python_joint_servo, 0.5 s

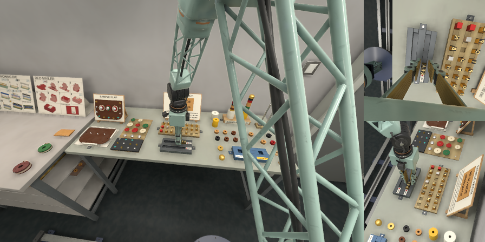R joints -28 31 120 0 28 -63, 595 297 51, 0 0 -100, 100 0 0, 27. Torso joints 21. Camera 64 219 660, 76 8 -65, 11 -99 0
arm.servo_j([-0.483, 0.545, 2.101, 0.004, 0.497, -1.094])
arm.gripper.move(0.027)
torso.move(0.021)

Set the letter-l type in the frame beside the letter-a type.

arm.servo_j([-0.485, 0.529, 2.085, 0.003, 0.530, -1.092])
